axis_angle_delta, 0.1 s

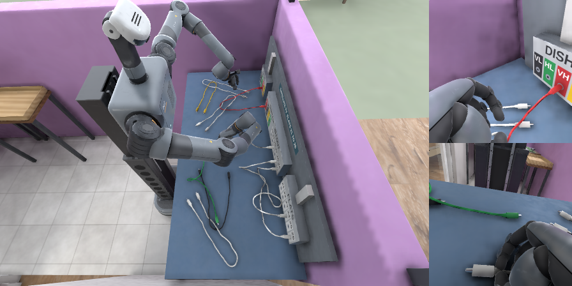R 359 15 -1, -6 -42 -91, -95 30 -7, 0, tips 18 35 107, 24 52 108, 6 44 73, -13 41 64. L 445 374 138, 38 -13 -91, -12 -99 9, 6, tips 17 -31 108, 25 -62 109, 6 -44 75, -13 -41 67. Base. Camera 334 -569 984, -3 53 -85, 100 -1 -4

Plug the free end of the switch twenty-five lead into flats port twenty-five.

right position: 0.0 -0.2 1.9; rotation: -0.88 0.48 0.06 0.1; gripper: 0.0; thumb: 0.2 1.3 -0.6; index: -0.1 -1.2 -0.8; middle: 0.0 0.0 -0.3; ring: 0.0 0.0 -0.3
left position: 0.0 0.0 0.0; thumb: 0.0 0.0 0.0; index: 0.0 0.0 0.0; middle: 0.0 0.0 0.0; ring: 0.0 0.0 -0.1
base: 0.0 0.0 0.0
